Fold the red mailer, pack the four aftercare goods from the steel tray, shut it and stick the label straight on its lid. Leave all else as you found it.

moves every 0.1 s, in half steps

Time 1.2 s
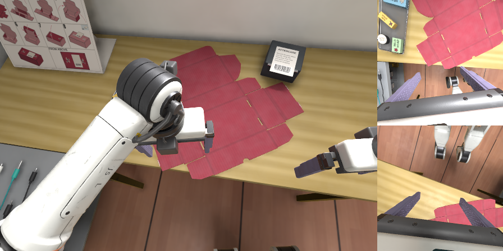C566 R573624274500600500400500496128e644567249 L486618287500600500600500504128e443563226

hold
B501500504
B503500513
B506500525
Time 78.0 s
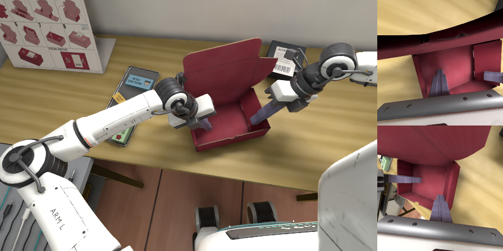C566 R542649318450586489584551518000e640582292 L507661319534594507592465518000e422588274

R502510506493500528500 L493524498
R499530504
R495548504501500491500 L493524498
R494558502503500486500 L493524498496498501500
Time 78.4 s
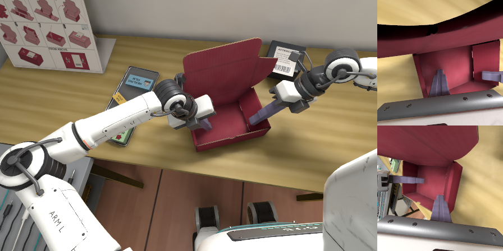C566 R540650318445583489581556518000e643586290 L507661319535593509592464519000e421589273

R498552501502500489500
R501546502
hold
hold
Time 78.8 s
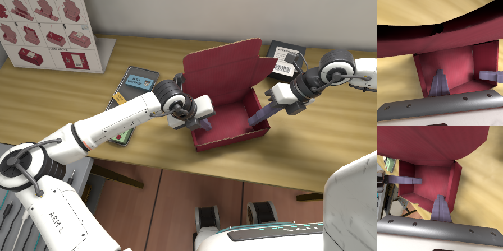C566 R540651318449585491583552519000e641585291 L507661319535593509591464519000e421589272

R510542503501498478500
R518544504505500456500
R528540507508500446500 L493524498
R533534509511500447500e419450529
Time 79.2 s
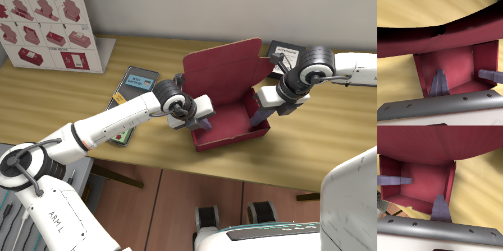C566 R543653318477597496595523521000e630577297 L507661319536593508591464519000e421589272

R538530510511500447500e417454524
R543528512509500450500e420468519
R538524512506500464500e451490512
Re484498504
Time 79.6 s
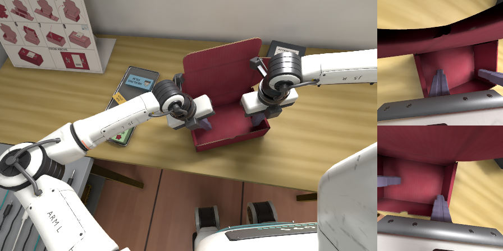C566 R544654319502600501597498523000e615569301 L507661319536593508591463519000e421589272

hold
hold
R533510509499502492500
R533500509500502494500
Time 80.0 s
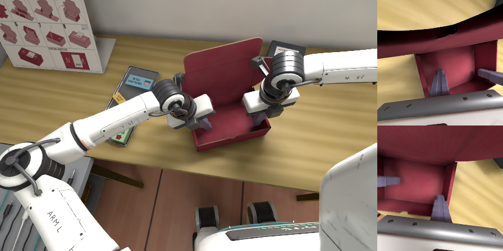C566 R545654319500600501598500522000e616569300 L507660319536593508591463519000e421589272

R529500509501502491500
R525504506
R519504506501500491500
R517504505 L489524498
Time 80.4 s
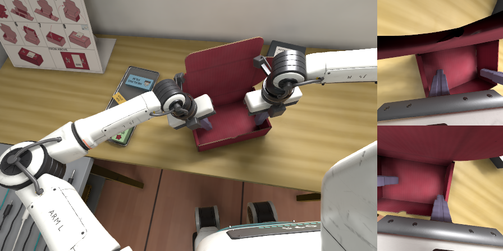C566 R547654319502600501597497522000e616568300 L507661319536593508591463519000e421589273

hold
R517504505500502494500
R517506505
R522516507 L490526497
R524526508499500492500
R524534508
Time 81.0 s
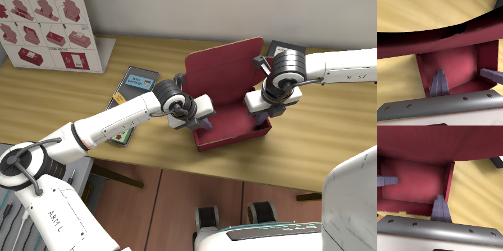C566 R547654319503600501597497522000e616568300 L507660319536593509591463519000e421589273

R522540509
R522540509
hold
R524536508500500494500
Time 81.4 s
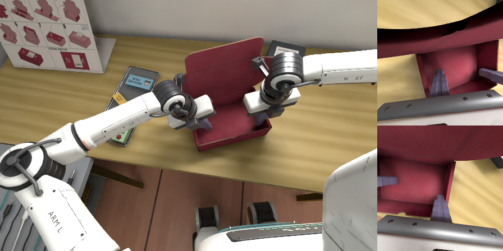C566 R547655319503600502597496522000e615569301 L507661319536593509591463519000e421589273

hold
hold
R513524506497500499500 L482486473490498525500
R506514504497500503500 L469454450486498543500
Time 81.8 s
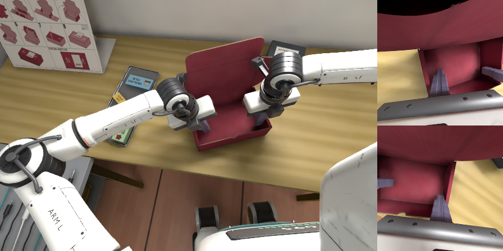C566 R547655319503600501597497523000e615569301 L505658315526597505594474521000e422587274

R506506504 L465454451489498546500
R509498507500502500500 L459480464489500545500
R508498521500504500500 L467500502492504531500
R504502539501508497500 L476502541498508511500e523490517
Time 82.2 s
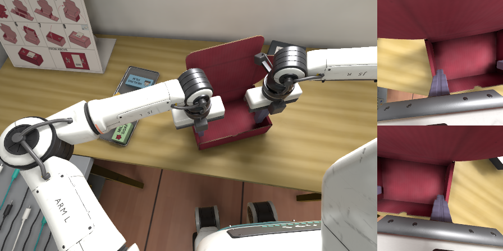C566 R547654322500600500598500521000e617569300 L499654312501600500598499520000e430578280

R501504561501514497500 L478504578499514503500e521500516
R500502577501518497500 L475502601499518503500e529504521
R505504571501516497500 L480502592499516503500
R504504552502512499500 L487502569501510502500
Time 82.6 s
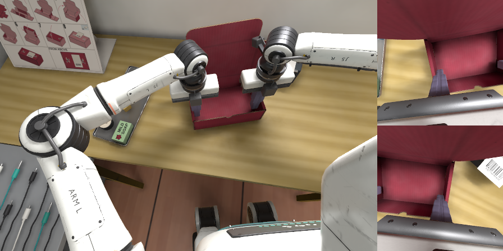C566 R545654336501600500599499510000e611572302 L497654331501600499600499509000e437579284

R493500528502508506500 L501500538502506495500
R480490509500504511500 L514488514502502489500
R481450501500500513500 L515448505503500486500
R489418500500500511500 L507418502502500489500
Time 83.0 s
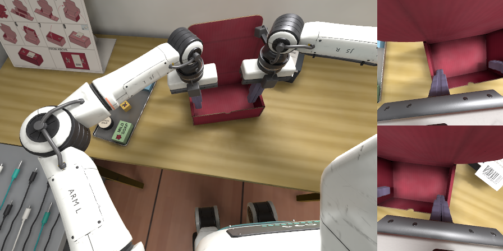C566 R542647338493600500599507508000e612571302 L499647335509600500599491508000e437579285

R497438499500500506500 L502438499
R500480500 L500478500
hold
hold
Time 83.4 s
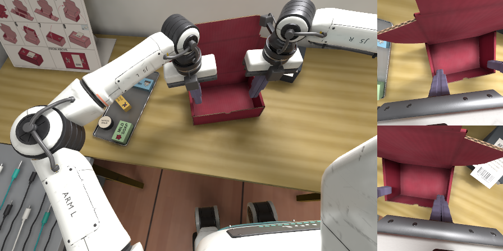C566 R542641338491600500599509508000e613568301 L499641335510599500599490508000e436576284

hold
hold
R499504498 L500504500
hold
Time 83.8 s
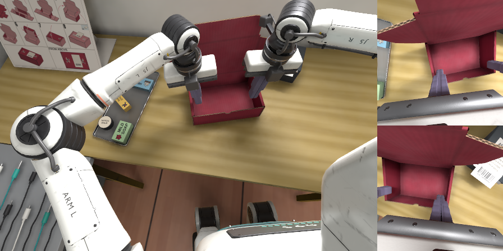C566 R542642338491600499599509508000e613568301 L499641334510599500599490508000e436576284

hold
hold
R524470508500482500526 L445490495504500501500
R549442516502462499500 L391480489508498504500
R565442521503444497500 L369476484508498505500e421490431
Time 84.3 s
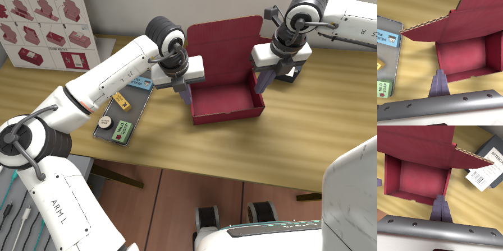C566 R547635339492600499597508522000e616567300 L487639334509600504599491508000e428576278

R575458524503430497500 L372480483508498505540e429492428
R580466526503426497500 L373494485508498505540
R578464527505424496500 L373508485507498506540
R578464527504424494500 L373518485507498506540
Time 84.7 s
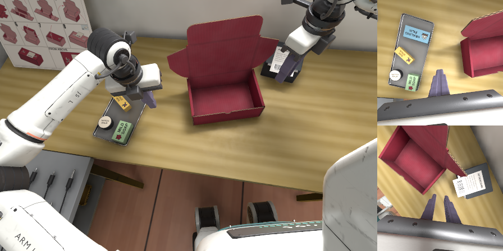C566 R564627345495600499572505569026e625566297 L459638330505599510599494509000e413577262

R580466526504424494500 L374520486509498507540
R577466525505424496500 L373522485509498507540
R577464525505424496500 L373522485507496508529
R578464527503424497500 L371522485509496507500
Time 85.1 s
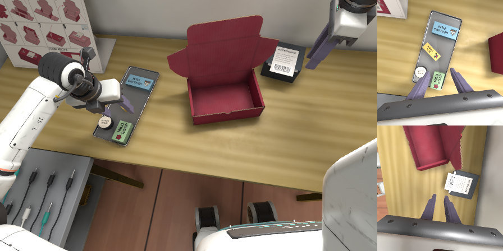C566 R581619350498600501523500597026e631565294 L431642327501599517599498510067e404582246

R573468525502430495500e515490488 L383520487508498505500
R543480514503456497500e508490493 L426518491
R515494505501484497500 L475514496
R503502501 L500508500
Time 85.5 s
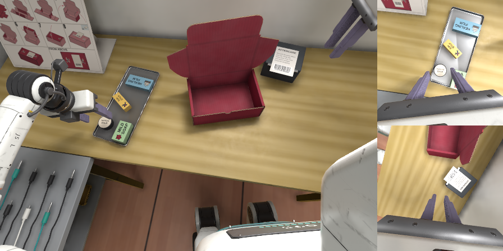C566 R592614353499600502489498599026e633564292 L415646325499598520599499511067e402584238

L503504501
R499500498500500500500
hold
hold
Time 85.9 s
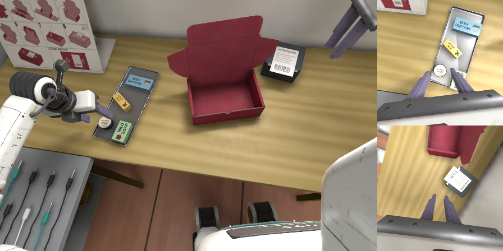C566 R592614353500600502489498599026e633564292 L415647326498598520599499511067e402584238

hold
R498500501 L500498500
hold
hold
hold
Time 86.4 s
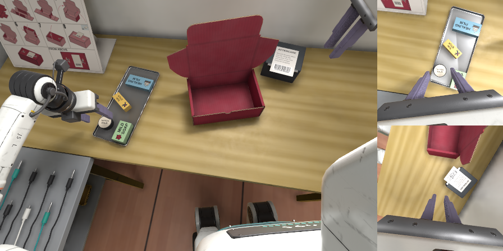C566 R592614353500600502489498599026e633564292 L415646326498598520599499511067e402584238

L497532503e501500502
R500498500 L495560504501500502497e501504502
L496556501
L498534501
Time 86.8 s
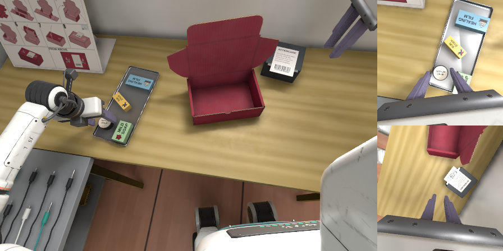C566 R591614353500600502489498599026e633564292 L414656326498598520599500511064e402585239

L500516500500500500497
hold
L500500500
L500500500500500500497
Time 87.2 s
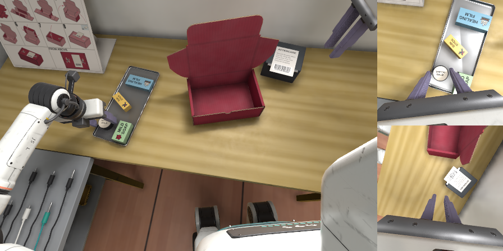C566 R591614353500600502489498599026e633564292 L414658326497598520599500511058e402586239

hold
L500500500500500500497
hold
L500500500500500500497
